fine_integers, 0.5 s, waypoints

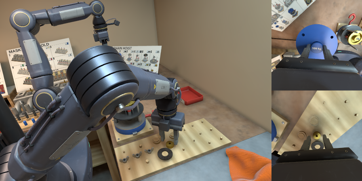R 494 -106 47, 0 0 -100, 71 -70 0, 42. L 372 346 313, 0 0 -100, 0 -100 0, 43. Base. Camera 300 -563 525, 18 87 -45, 95 -28 -16
49408,-10584,4681,-28986,-12073,46,4163,37211,34592,31267,-31400,7,18,4334,0,0,0

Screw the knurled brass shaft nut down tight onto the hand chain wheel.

49437,-10504,2572,-29035,-12094,-92,163,37214,34573,31423,-31404,8,14,3350,-13,-12,-3
